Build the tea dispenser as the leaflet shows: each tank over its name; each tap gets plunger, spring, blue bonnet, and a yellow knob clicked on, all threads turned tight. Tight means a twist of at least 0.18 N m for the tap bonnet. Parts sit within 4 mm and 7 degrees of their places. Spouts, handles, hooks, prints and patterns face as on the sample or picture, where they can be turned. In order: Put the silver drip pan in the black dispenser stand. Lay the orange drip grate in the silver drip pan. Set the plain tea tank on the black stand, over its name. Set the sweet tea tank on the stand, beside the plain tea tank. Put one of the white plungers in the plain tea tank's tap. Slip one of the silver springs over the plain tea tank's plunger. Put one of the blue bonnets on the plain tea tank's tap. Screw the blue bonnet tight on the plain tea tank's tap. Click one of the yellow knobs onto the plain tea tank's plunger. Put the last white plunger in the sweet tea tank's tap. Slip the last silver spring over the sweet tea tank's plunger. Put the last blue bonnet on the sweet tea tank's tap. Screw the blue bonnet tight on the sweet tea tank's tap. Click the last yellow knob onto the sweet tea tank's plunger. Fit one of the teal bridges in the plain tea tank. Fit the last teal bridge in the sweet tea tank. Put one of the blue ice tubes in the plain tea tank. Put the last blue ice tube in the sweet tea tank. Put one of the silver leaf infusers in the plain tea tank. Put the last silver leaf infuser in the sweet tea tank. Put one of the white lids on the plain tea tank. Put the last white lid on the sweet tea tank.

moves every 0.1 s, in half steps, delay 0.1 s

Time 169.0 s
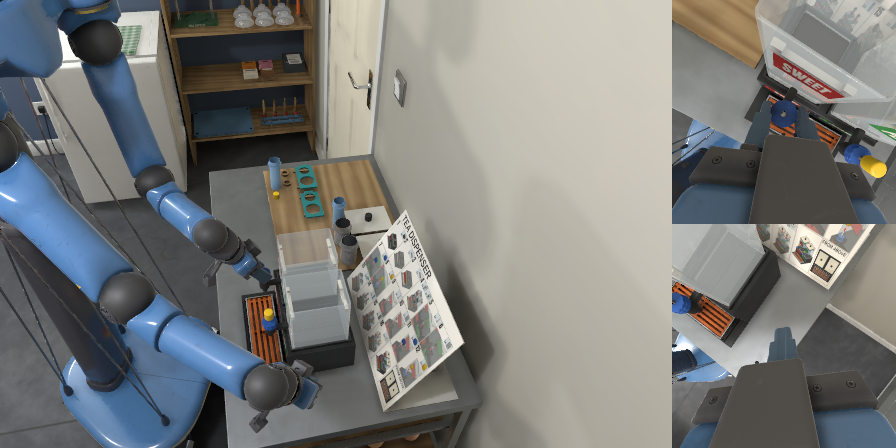C544 R491749384531582548584500445000e405695397 L458755463542587527553500415034e385718509

L498506501499502498500
L500502500499516498500
L500500500500534500500
L500500500500552500500
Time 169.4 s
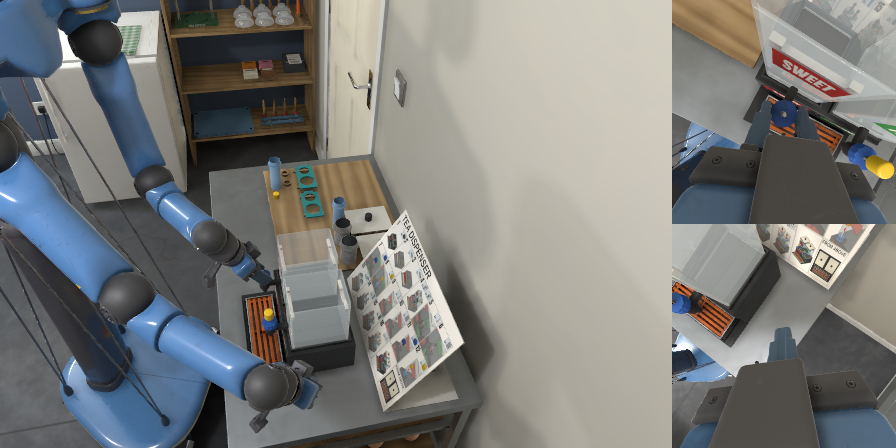C544 R491749383531582548584500445000e405695397 L458757463544587523545500411034e382720512

L500500500500568500500
L500498500500574500500
L498498501500574500500
L500500500500576500500
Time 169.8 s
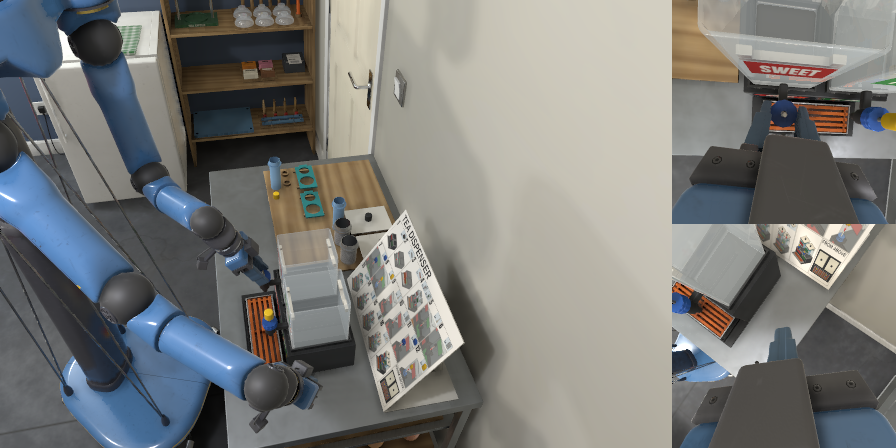C544 R491749384531582548584500445000e405695397 L458757463549587498496500400034e376724523

L499500498500576500500
L499500498500576500500
L500500500500572500510
L498500501499558498500
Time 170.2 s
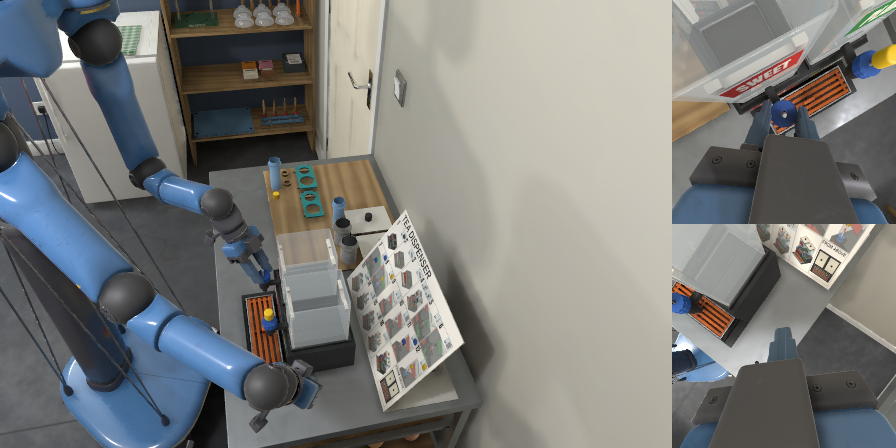C544 R491749384531582548584500445000e405695397 L458757463540587471442500419034e374725529

L500500500499540498500
L500498500500506500500
L499498498500472500500
L499500498500444500500
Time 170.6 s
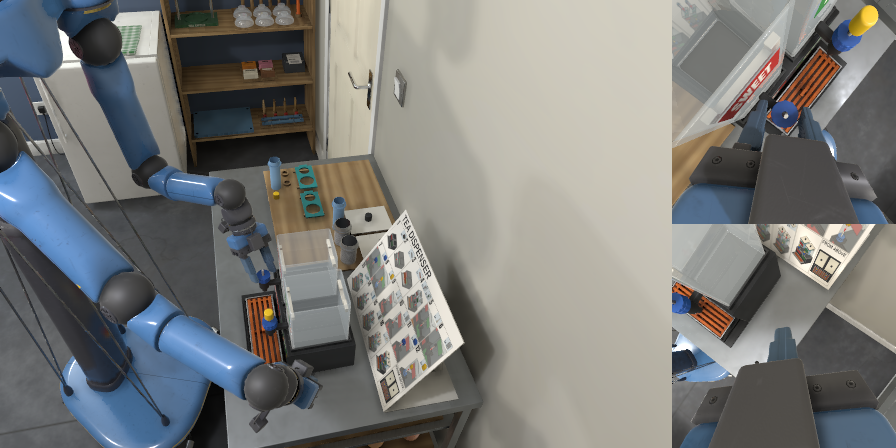C544 R491749384531582548584500445000e405695397 L458757463535587464429500430044e374725529

L500500500500426500500
L500500500500418500500
L500500500500418500500
L501498502500418500500
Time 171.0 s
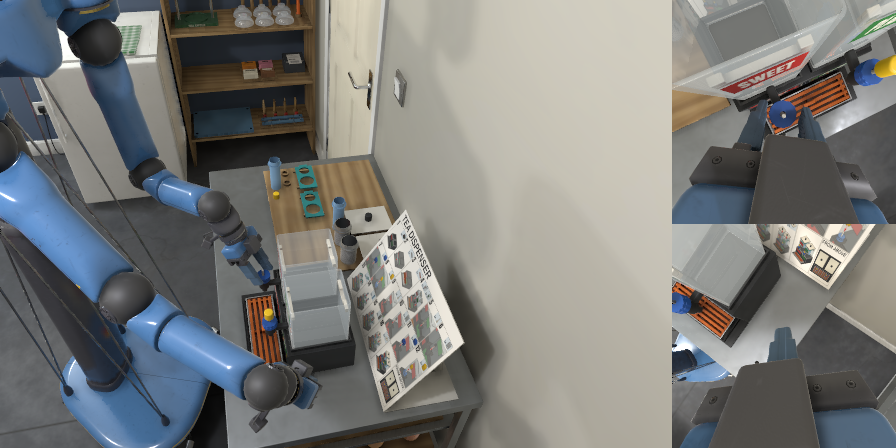C544 R491749384531582548584500445000e405695397 L458757463548587488477500403044e375724524

L501498502500418500500
L500500500500418500500
L498500501500418500500
L498498501500418500500
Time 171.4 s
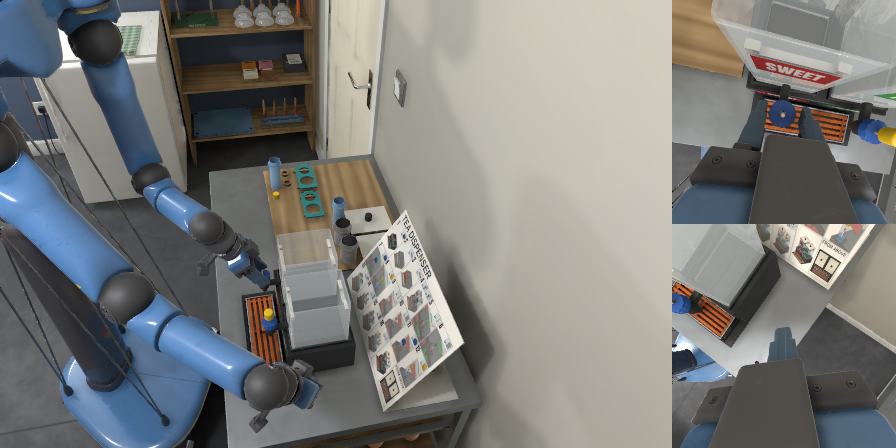C544 R491749384531582548584500445000e405695397 L458757463546587519539500408044e383720511

L500498500498418501500
L501498502498420501500
L499498503500422500485
L498498501500436500500
